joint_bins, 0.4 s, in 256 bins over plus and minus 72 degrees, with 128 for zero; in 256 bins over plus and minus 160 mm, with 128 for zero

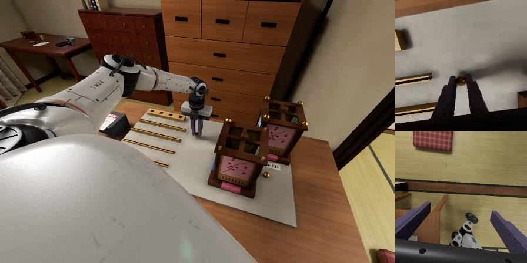R joints 154 58 -137 56 -72 115 -126, 401 -570 501, 0 0 -100, -91 -41 0, 128. L joints 80 52 -111 57 -79 63 31, 521 480 40, 0 0 -100, 46 -89 0, 21. Torso joints 390. Base. Head 46 45. Camera 127 59 622, 49 52 -70, 73 -69 0

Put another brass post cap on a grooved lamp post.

128 128 128 128 128 128 128 255 148 137 127 143 125 144 134 0 129 128 128 128 128 128
